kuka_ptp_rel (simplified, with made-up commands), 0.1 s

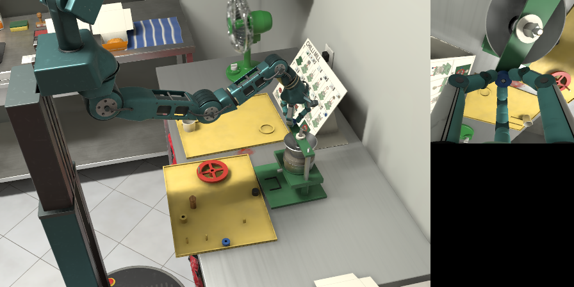R joints -11 61 55 -10 -77 -166, 707 108 235, 0 0 -100, -100 7 0, 19, tips 0 -17 151, 17 10 152, -15 9 152. Torso joints 733. Base. Camera 187 -1267 1356, 13 75 -64, 98 -20 -4

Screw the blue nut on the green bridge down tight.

PTP_REL {A1 -0.94, A2 2.09, A3 -4.69, A4 -6.06, A5 -1.52, A6 10.53}
GRIP(15.8)
SET_thumb({thumb_x 0.0, thumb_y -0.7, thumb_z 1.1})
